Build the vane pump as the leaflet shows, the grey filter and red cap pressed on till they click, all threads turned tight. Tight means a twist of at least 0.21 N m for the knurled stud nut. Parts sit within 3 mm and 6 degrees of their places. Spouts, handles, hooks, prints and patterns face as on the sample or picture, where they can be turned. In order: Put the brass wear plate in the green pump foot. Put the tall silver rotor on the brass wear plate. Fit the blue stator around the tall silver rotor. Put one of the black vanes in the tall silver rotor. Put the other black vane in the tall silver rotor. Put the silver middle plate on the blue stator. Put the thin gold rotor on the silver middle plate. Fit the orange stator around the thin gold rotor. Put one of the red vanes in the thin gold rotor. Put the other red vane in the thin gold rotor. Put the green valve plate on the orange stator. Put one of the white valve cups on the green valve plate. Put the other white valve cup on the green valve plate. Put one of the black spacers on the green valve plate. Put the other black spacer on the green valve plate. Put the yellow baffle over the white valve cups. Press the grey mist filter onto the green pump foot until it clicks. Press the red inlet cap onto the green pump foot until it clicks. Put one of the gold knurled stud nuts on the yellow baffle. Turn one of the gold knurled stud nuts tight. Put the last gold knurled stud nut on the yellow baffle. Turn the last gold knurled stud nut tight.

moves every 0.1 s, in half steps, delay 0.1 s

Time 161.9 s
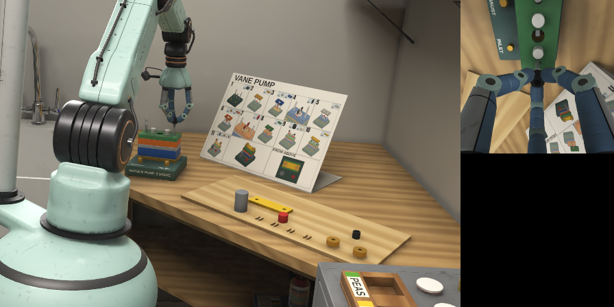C517 R465594633500600499564500577011t500488646i511507646m487507646e457501552

R500546500
R500536500
R500520500
hold
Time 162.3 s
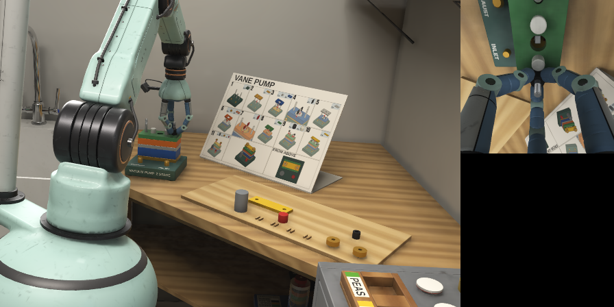C517 R465603633500600499564501577011t500488646i511507646m487507646e457504554

hold
Rt499511494i485493492m517491490
Rt500504498i495498497m506497497
Rt500499500i501500500m499500500
Rt500497500i503501500m497501500
Rt500495500i504502500m496502500
Rt500491500i507504500m494504500
Rt500493500m496503500
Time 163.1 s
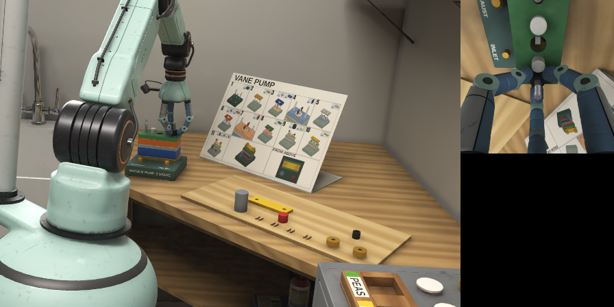C517 R465604633500600499564501577017t500484646i514508646m484508647e457504555

Ri504502500
R500496500
R500476500
R502454499
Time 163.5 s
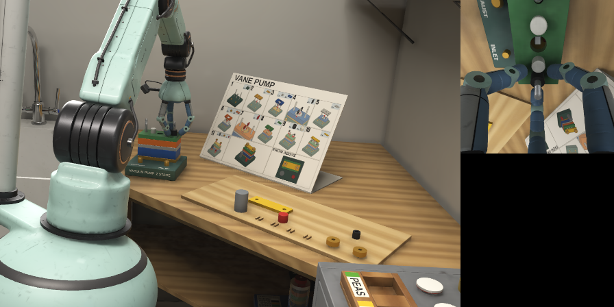C517 R465603633500600499564501577029t500477646i520511646m480511647e457504554

R512440489
R526438475500502500500
R552452452500504500500
R576468434500506500500
